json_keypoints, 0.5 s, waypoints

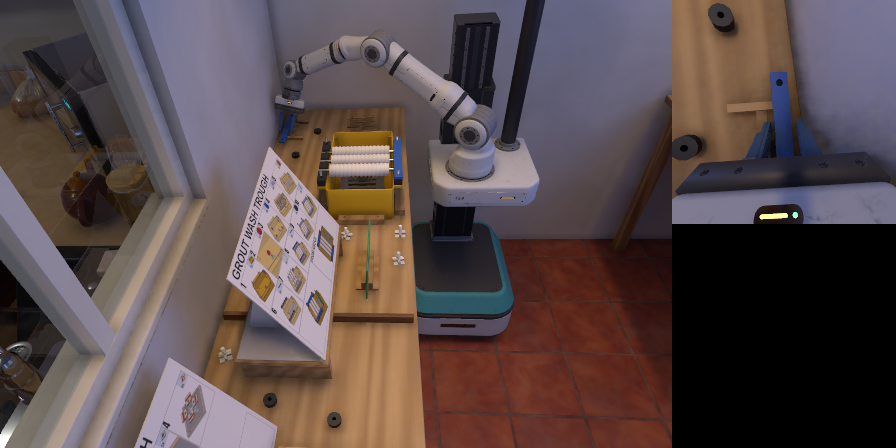R -169 -676 25, 33 -24 -91, -6 -97 24, 35. Base. Camera 1406 -283 964, -73 -11 -67, -8 99 -8
{"arm": {"points": [-208.7, -647.1, 134.9, -167.6, -649.7, 18.9, -170.8, -702.7, 31.8]}, "base": [0.0, 0.0, 0.000]}

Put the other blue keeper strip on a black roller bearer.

{"arm": {"points": [-208.6, -646.7, 134.8, -168.6, -665.4, 22.7, -169.9, -686.6, 27.9]}, "base": [0.0, -0.1, 0.000]}
